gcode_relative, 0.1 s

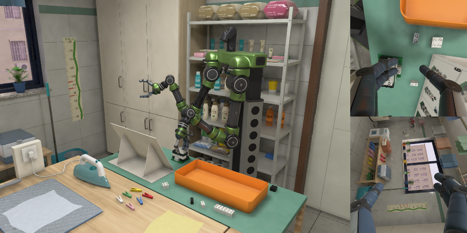R 608 -355 405, 97 -24 0, 0 0 100, 106, tips 0 -63 146, 12 61 147, -12 61 147. L 443 227 115, -3 -3 -100, 80 60 -4, 45, tips 0 32 145, 12 -31 147, -12 -30 147. Base. Camera 889 1830 840, -23 -93 -29, -97 25 0

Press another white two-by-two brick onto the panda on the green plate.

T1 G91 G1 X-0.1 Y0.4 Z0.1 A0.0 B0.0 C0.0 S106.3
T2 G91 G1 X9.8 Y21.0 Z-13.0 A0.1 B-0.4 C1.2 S45.0
